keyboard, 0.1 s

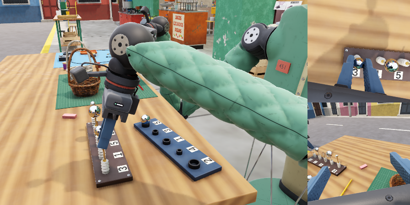R -107 144 1012, -63 15 -77, -78 -16 61, 110. L -112 280 488, -33 94 -7, -18 1 98, 19. Camera 373, -1 37 93, 100 1 0

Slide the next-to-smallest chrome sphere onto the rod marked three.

L> f2 x19
